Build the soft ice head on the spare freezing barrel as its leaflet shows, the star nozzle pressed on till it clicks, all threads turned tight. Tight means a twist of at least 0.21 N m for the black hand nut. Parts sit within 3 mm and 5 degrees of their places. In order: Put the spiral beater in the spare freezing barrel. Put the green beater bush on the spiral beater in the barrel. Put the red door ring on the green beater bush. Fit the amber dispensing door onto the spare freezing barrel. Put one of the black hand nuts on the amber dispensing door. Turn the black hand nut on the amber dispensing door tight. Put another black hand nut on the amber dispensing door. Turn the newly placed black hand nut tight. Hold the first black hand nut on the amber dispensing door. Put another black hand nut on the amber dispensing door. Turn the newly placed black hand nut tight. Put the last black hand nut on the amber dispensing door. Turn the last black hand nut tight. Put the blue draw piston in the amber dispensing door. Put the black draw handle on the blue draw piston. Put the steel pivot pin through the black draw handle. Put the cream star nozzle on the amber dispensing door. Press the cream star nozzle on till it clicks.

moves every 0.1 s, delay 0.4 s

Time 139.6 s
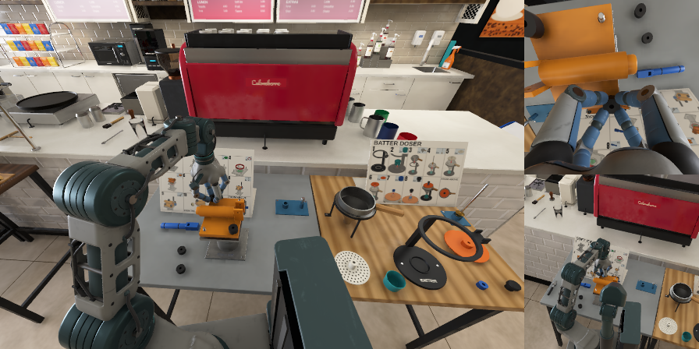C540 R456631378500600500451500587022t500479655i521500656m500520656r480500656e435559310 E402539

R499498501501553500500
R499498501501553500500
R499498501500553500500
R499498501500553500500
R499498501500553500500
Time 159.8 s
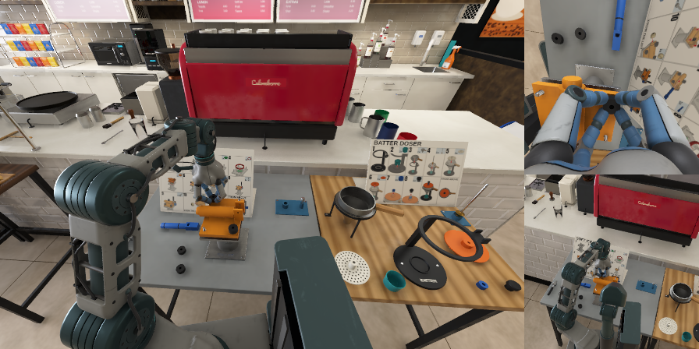C540 R456631378500600499572500569022t500479656i521500656m500520656r480500656e435559310 E402539

R499497502501552500500
R499497502501552500500
R500498501501546500500t500523487i465499475r536499474
R500498501501537500500t500522487i465499475m500464474r536499473
R500498501500525500500
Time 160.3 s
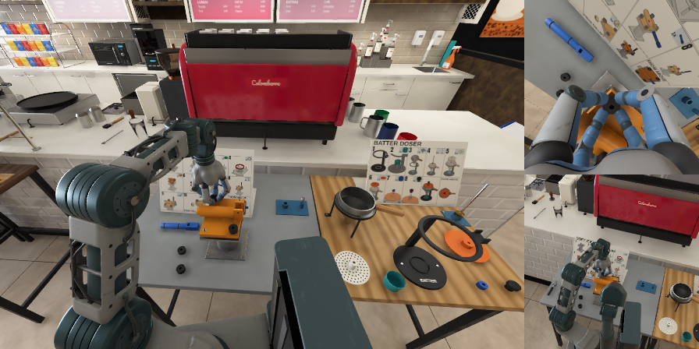C540 R456632378500600499598500482021t500479655i521500656m500520656r480500656e435560310 E402539

R501498500500514501500t500521488i465499475r538499472
Rt500519489i467499476m500460472r540499471
hold
hold
Rt500509496i482500490m500478489r523500488
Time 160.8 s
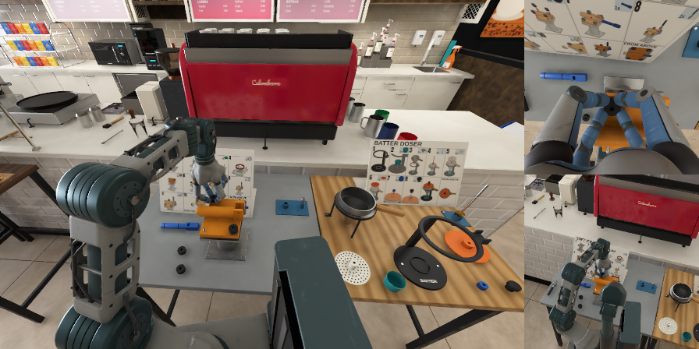C540 R456632379500600499570500429022t500483654i518500655m500524657r478500657e435560310 E402539

Rt500501500i501500500m500501500r500500499
Rt500498500i502500500m500502500r498500500
R500499497500502500500t500496500i504500500m500504500r496500500
Rt500497499
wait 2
R500500500
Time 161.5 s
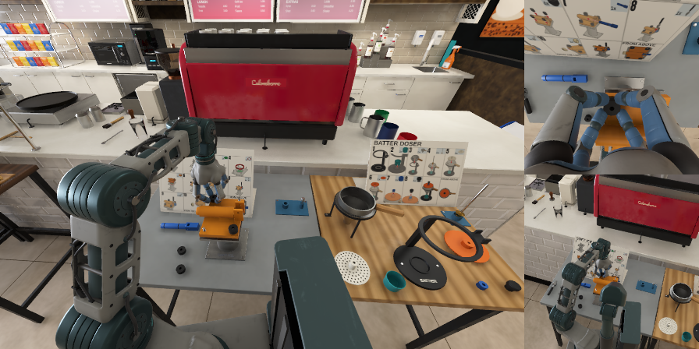C540 R456631379499600500568500427026t500481655i521500656m500526657r476500657e435560310 E402539

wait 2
R500486500t500501500m500499500r501500500
R501471498502500499500
R508462489509499496500t500499501i501500500r499500500
R516462478516498494500t500496502i503500501m500501500
R525468465516497493500t500495502i504500501r498500500
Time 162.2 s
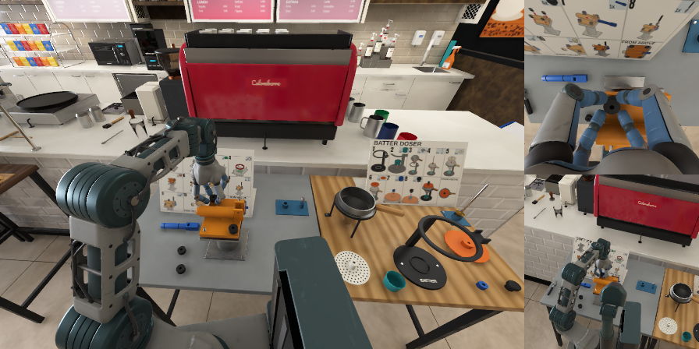C540 R456631378499600500567500426032t500478654i524500656m500528657r473500657e435560310 E402539

R531478457511497493500t500495502i504500501
R532491453502498495500i503500501r499500500
R529502452494499499500t500498501
R524513459488501503500
R518521468486503506500
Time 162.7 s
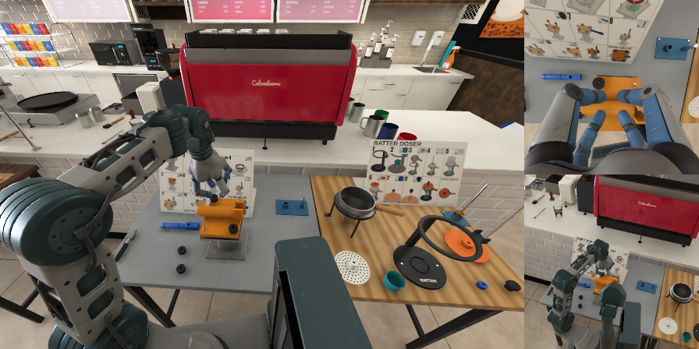C540 R464613368508598520570509429035t500474656i526500656m500528657r472500657e431554292 E402539

R511524480487503507500
R506522490489502507500
R502514497t500499500
hold
hold
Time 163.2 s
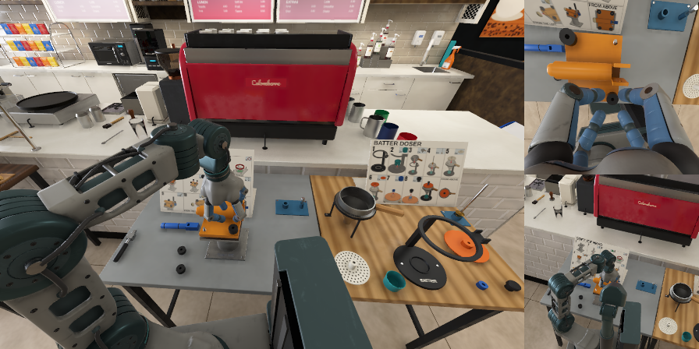C540 R476618347505600508569502428038t500472657i528500657m500529657r471500657e430552283 E402539

hold
R500506500
R500512500
R500515499499500500500
R500514500
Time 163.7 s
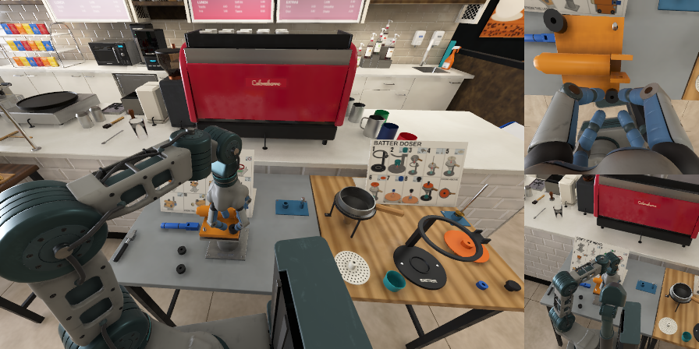C540 R477622345500600500569500427039t500471657i528500657m500529657r471500657e433553288 E402539

R500513500
R500511500
R500507500i501500500
R500503500
hold
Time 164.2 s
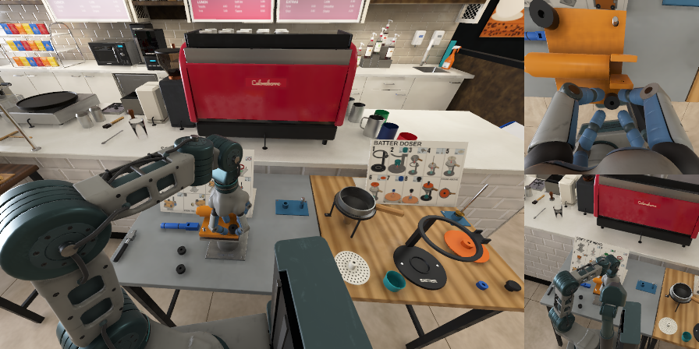C540 R477629345500600499569500427039t500471657i528500657m500529657r471500657e434553289 E402539

R500500500i501500500
Rt500505500i495500500m500495500r505500500
Rt500511500i489500500m500489500r511500500
Rt500511500m500489500r511500500
Rt500503499i495500498m500495498r505500498
Rt500510494i483500491m500482490r518500490
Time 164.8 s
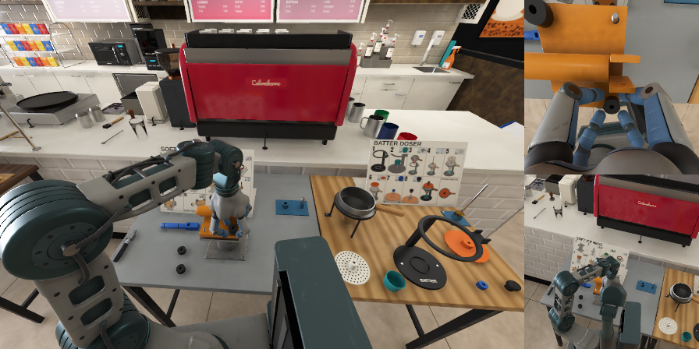C540 R477631345500600499569500427039t500471657i529500657m500529657r472500657e434553289 E402539

Rt500520487i469500479m500468479r532500478
R500500500500502500500t500526483i461500472m500461471r540500471
R500499500500510500500i463500473m500462472r538500472
R500499500500518500500t500524486m500462473
R500498500500514500500t500523486
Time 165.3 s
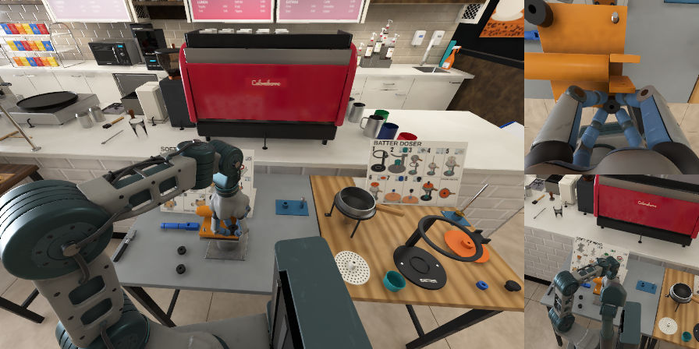C540 R477631345500600499568500427025t500479657i522500657m500522657r478500657e434553289 E402539

Ri464500474r537500473
hold
R500498500501501500500
hold
hold
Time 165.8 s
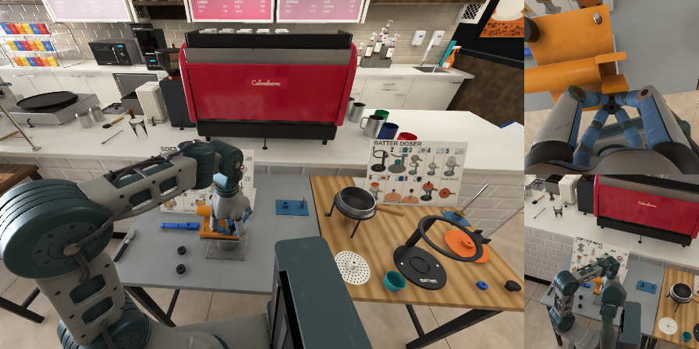C540 R477632345500600499554499416022t500480655i520500656m500521656r480500656e434553289 E402539

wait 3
R500497500
hold
hold
R500497500500509500500
R500497500500517500500
R500497500500514500500
hold
